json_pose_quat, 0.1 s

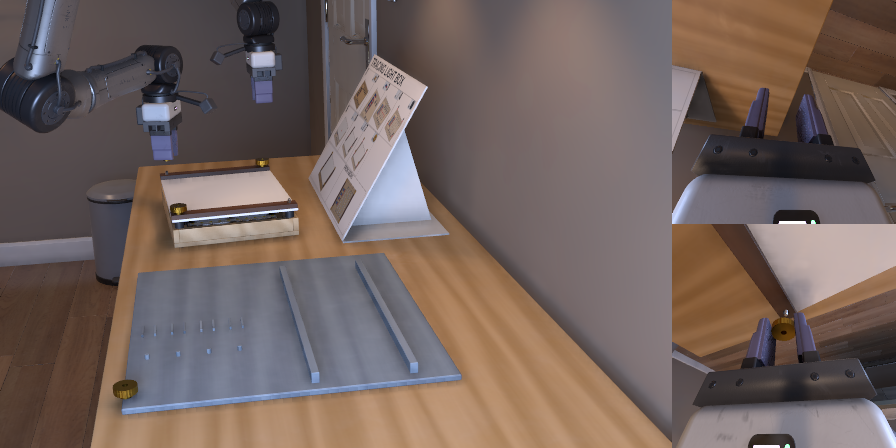R 101 109 106, 0 0 -100, -25 -97 0, 26. L 318 376 160, 0 0 -100, -7 100 0, 36. Base. Camera 167 -1682 521, 14 94 -31, 99 -16 -3
{"right": {"position": [0.101, 0.109, 0.106], "rotation": [0.000, 0.992, -0.125, 0.002], "gripper": 0.026}, "left": {"position": [0.318, 0.376, 0.160], "rotation": [0.002, -0.037, 0.999, -0.001], "gripper": 0.036}, "base": [0.000, 0.000, 0.000]}

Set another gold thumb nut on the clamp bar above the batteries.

{"right": {"position": [0.100, 0.109, 0.104], "gripper": 0.000}}
